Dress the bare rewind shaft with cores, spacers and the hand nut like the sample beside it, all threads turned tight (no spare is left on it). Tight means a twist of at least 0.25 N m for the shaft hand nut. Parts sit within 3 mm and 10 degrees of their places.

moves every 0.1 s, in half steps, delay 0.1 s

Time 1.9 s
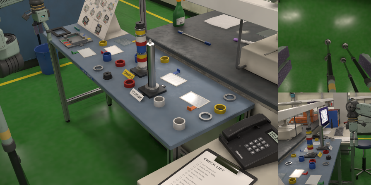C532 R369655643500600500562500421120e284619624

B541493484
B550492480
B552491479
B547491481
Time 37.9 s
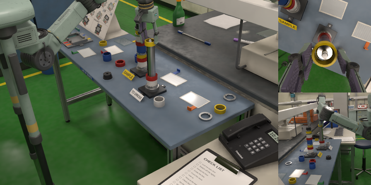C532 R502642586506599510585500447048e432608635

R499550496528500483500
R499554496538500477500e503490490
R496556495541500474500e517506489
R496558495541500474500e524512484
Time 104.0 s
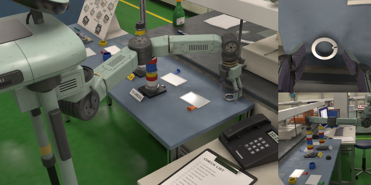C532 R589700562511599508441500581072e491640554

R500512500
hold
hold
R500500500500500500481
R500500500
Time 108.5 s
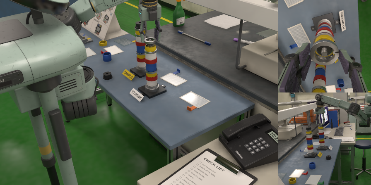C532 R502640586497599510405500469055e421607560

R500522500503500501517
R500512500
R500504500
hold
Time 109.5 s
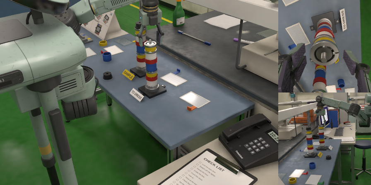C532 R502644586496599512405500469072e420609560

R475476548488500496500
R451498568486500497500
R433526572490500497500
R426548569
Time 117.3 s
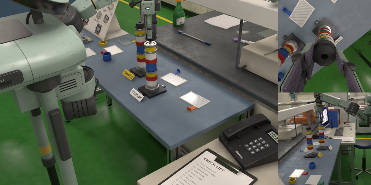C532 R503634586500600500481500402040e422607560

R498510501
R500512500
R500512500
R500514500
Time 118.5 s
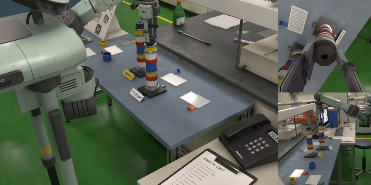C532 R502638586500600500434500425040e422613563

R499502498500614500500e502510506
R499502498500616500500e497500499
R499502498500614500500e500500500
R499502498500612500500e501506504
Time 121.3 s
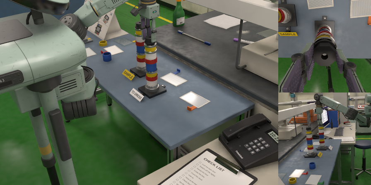C532 R502638586500600500555500417040e424617565

hold
hold
hold
R500502500500492500500
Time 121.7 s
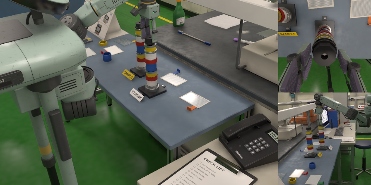C532 R502638586500600500556500417051e424617565

R500500500500454500500
R500500500500412500500
R500498500500392500500
R500500500500386500500
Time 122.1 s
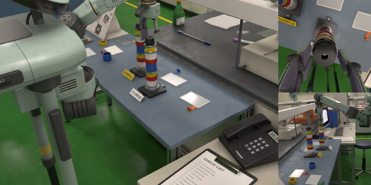C532 R502638586500600500586500448051e423615564

R500500500500388500500e490464480
R500500500500388500500e494482489
R500498500499388498500
R500500500499386498500e499504503
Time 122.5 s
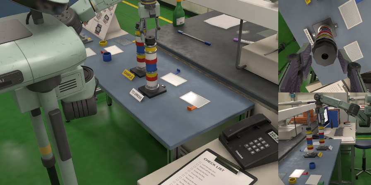C532 R502638586500600500596500528051e421609561

R500500500500388500500
R500500500500386500500e501506504
R500498500500388500500
R500500500500388500500e501506502
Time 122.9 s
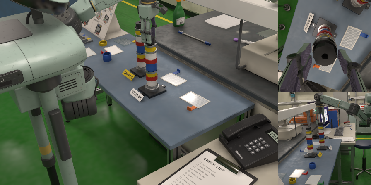C532 R502638586500600500543500591051e421608560

R500500500500388500500
R500502500499388498500e499506503
R498500501500388500500e498500501
R500500500500390500500e501506504
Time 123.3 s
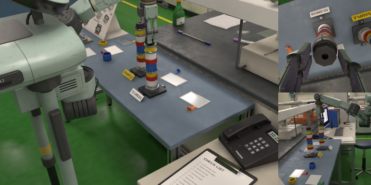C532 R502638586500600500453500588051e421608560

R500500500500388500500
R500500500500386500500e503502501
R500498500500388500500e500500500
R500500500499390498500e501506504
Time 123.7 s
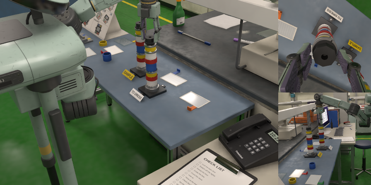C532 R502638586500600500406500534051e421608560

R500500500500388500500e500502500
R500502500500386500500e501506504
R500500500500386500500e500500500
R500500500500388500500e501502502
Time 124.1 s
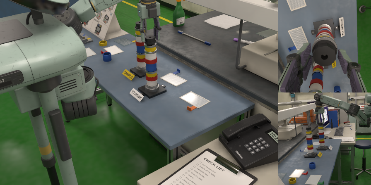C532 R502638586500600500417500444051e421609561

R500500500500388500500e499496498
R502500499499394498500e499492496
R500500500499426498500e499498498
R498500501500462500500
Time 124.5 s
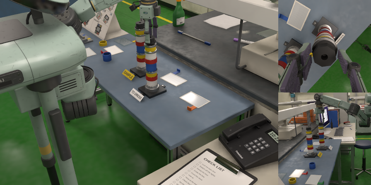C532 R502638586500600500471500404051e421608560

R500500500500486500500e501506504
hold
hold
R500500500500500500486
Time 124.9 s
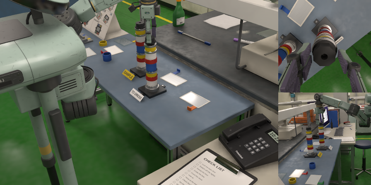C532 R502638586500600500481500402051e421609561

hold
hold
hold
R499500498500508500500
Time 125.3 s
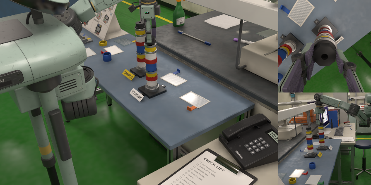C532 R502638586500600500482500402040e421609561

R499500498500548500500
R500500500498588501500
R500500500501608502500
R500500500500612500500e505518509
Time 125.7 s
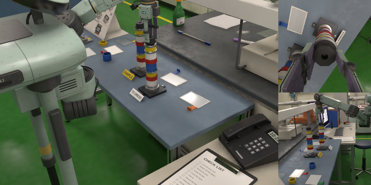C532 R502638586500600500434500425040e422613563

R500500500500614500500e501508504
R499500498500612500500e497498499
R499500498500612500500e500498500
R500500500500612500500e501506504
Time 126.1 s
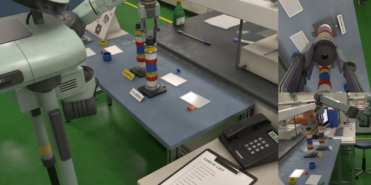C532 R502638586500600500401500488040e422614563

R500500500500614500500e500500500
R500500500500612500500e500500500
R500500500500612500500e499496498
R500500500500612500500
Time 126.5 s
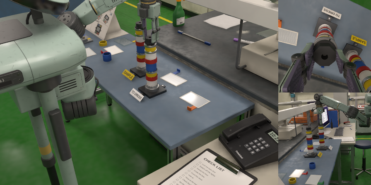C532 R502638586500600500425500567040e423614563

R499500498502612499500e499498498
R499500498500612500500
R500500500501610502500e499494496
R500500500501614502500
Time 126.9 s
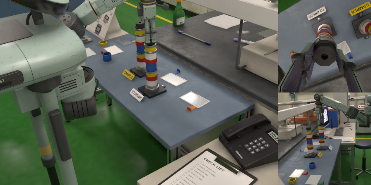C532 R502639586500600500498500600040e423615564

R499500498500614500500e497498499
R499500498500610500500e497498499
R499500498500614500500e501504502
R500500500500612500500e500500500
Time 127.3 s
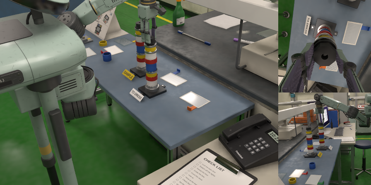C532 R502639586500600500573500568040e422614563

R499500498500614500500e500500500
R499500498500614500500e499496498
R499500498501612502500
R499500498501612502500e500498500
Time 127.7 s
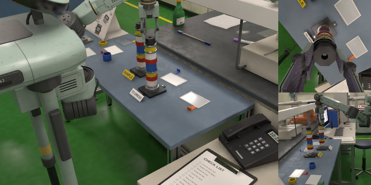C532 R502639586500600500600500491040e422614563

R499500498498610501500e500500500
R499500498500606500500
R499500498500574500500
R499500498500538500500
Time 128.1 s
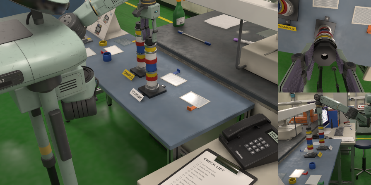C532 R502639586500600500565500424040e423616564

hold
hold
hold
R500500500499500503511
hold
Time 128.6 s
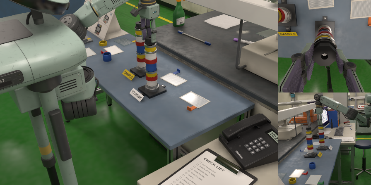C532 R502639586501600500556500417040e423617565

R499500498500500500500
hold
hold
hold
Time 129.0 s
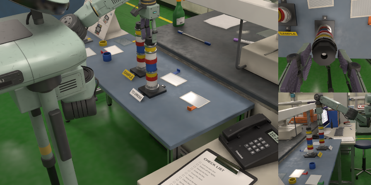C532 R502639586500600500556500417051e424617565

R501500502500474500500
R501500502500430500500
R500500500500398500500
R499500498500390500500e489466483
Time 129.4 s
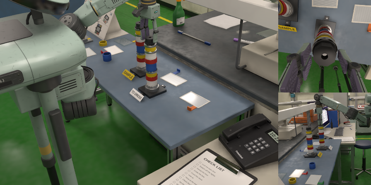C532 R502639586500600500580500441051e423614563

R500500500500390500500
R500500500499386498500e492476486
R500500500499390498500e496492495
R500500500500390500500e500498500
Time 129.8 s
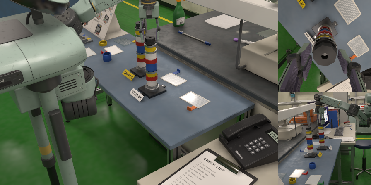C532 R502639586500600500600500510051e421609561

R500500500500388500500e500500500
R500500500500386500500e500500500
R500500500500388500500e500500500
R500500500500388500500e500500500
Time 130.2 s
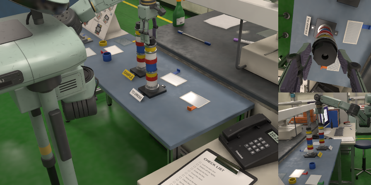C532 R502639586500600500560500580051e421609561

R500500500500390500500e500502500
R500498500500386500500e500500500
R500500500500386500500e500500500
R500500500500388500500e500500500
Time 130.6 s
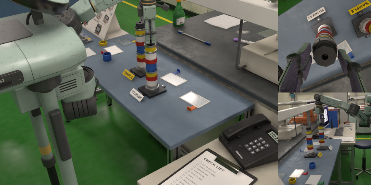C532 R502639586500600500481500598051e421609561

R500500500500386500500e500500500
R500500500500388500500e498502501
R500500500500390500500e500500500
R500500500500388500500e497498499
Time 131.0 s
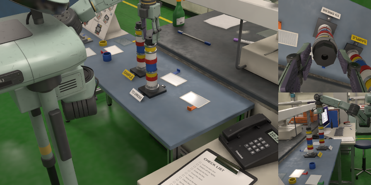C532 R502639586500600500415500552051e421609561

R500500500500388500500e497500499
R500500500500388500500e500500500
R500500500500388500500e500502500
R500500500500390500500e500500500
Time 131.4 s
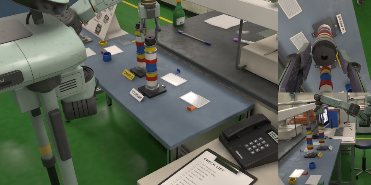C532 R502639586500600500404500471051e421609560

R500500500500386500500e500500500
R500500500500388500500e499496498
R500500500500408500500
R500500500500444500500e499494496
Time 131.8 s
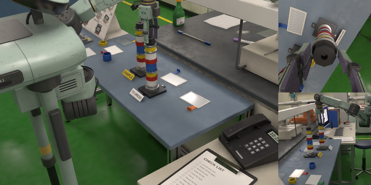C532 R502639586500600500456500410051e421608560

R500500500500476500500
R500500500500492500500
R500500500
hold
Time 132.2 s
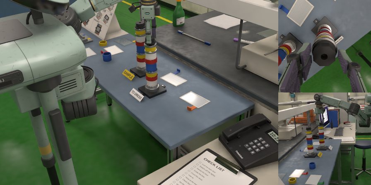C532 R502639586500600500482500402051e421607560

R500500500500502500486
hold
hold
hold
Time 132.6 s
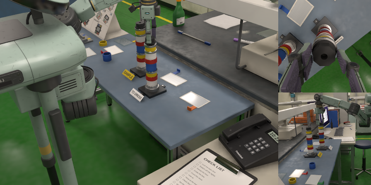C532 R502639586500600500481500402045e421607560

hold
hold
R499500498500524500500
R499500498500568500500
R500500500500602500500
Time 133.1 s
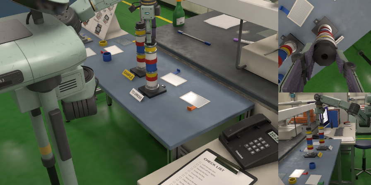C532 R502639586500600500468500405040e421609561

R500500500500612500500
R499500498500614500500
R499500498500612500500e504508505
R499500498500612500500
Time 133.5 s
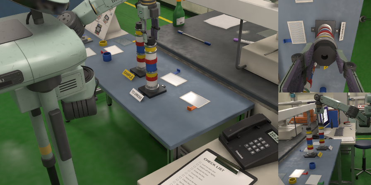C532 R502639586500600500413500450040e422614563

R499500498500610500500e500498500
R500500500499610503500e502498499
R499500498501612502500e499492496
R499500498501612502500
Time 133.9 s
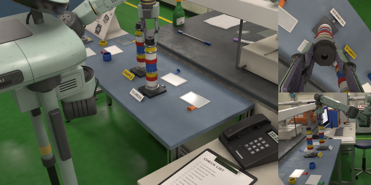C532 R502639586500600500405500530040e422614564

R499500498500614500500e500498500
R500500500498612501500e500500500
R500500500500612500500e503502501
R500500500500612500500e500502500
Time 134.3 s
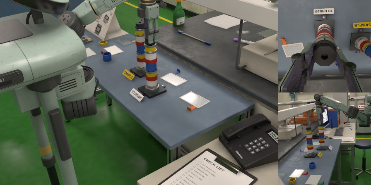C532 R502639586500600500469500595040e422614564

R499500498500610500500e499498498
R499500498500614500500e499496498
R500500500501614502500
R500500500501614502500e500498500
